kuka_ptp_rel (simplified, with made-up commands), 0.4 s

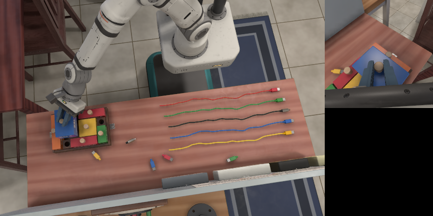R joints 65 22 113 94 14 71, 373 -564 137, 52 -51 -68, -70 -71 1, 18. Torso joints 483. Camera 615 -221 1099, -24 3 -97, 14 99 0

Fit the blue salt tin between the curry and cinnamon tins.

PTP_REL {A1 0.20, A2 0.63, A3 -0.25, A4 0.15, A5 0.18, A6 -0.28}
GRIP(0.2)
